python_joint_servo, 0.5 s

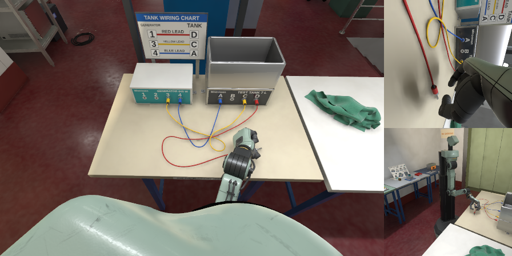R joints -18 -9 128 -9 -60 -53, 562 95 47, 62 -45 -64, 59 81 0, 13, tips 22 33 129, 23 79 131, 8 53 89, -13 48 80. Torso joints 592. Base. Head 39 55. Camera 86 46 741, 45 37 -81, 63 -78 0
arm.servo_j([-0.315, -0.155, 2.229, -0.162, -1.052, -0.932])
arm.gripper.move(0.013)
arm.move_thumb(0.022, 0.033, 0.129)
arm.move_index(0.023, 0.079, 0.131)
arm.move_middle(0.008, 0.053, 0.089)
arm.move_ring(-0.013, 0.048, 0.080)
torso.move(0.592)
base.move(0.000, 0.000, 0.000)
head.move(0.682, 0.952)

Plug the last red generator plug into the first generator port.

arm.servo_j([-0.311, -0.163, 2.162, -0.175, -0.980, -0.913])
arm.move_thumb(0.023, 0.033, 0.129)
arm.move_middle(0.008, 0.052, 0.089)
arm.move_ring(-0.013, 0.049, 0.079)
